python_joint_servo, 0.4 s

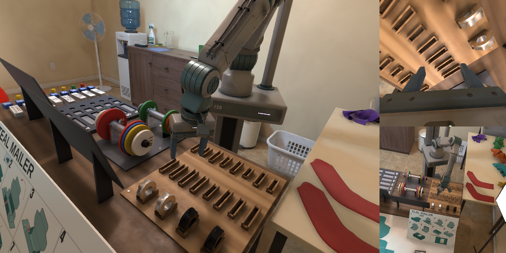R joints -13 46 -33 97 22 49 -57, 565 -115 124, -11 -10 -99, 50 -87 3, 72. Torso joints 560. Base. Camera 1057 -20 471, -87 -16 -47, -22 97 7
arm.servo_j([-0.228, 0.803, -0.571, 1.700, 0.375, 0.858, -0.994])
arm.gripper.move(0.072)
torso.move(0.560)
base.move(0.000, 0.000, 0.000)

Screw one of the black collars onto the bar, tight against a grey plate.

arm.servo_j([-0.204, 0.995, -0.495, 1.313, 0.294, 1.011, -1.135])
torso.move(0.559)
